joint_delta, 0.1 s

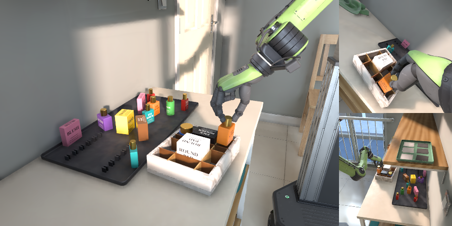R joints 7 40 97 -96 78, 447 -498 912, 0 -6 -100, 17 -98 6, 14, tips 15 31 125, 24 61 126, 6 60 125, -10 43 56. Torso joints 776. Base. Camera 1049 -475 1189, -87 -26 -41, -28 96 -1

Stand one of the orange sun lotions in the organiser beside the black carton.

R502498497504488486t501511497i499492497m500496498r500500500 B500500500
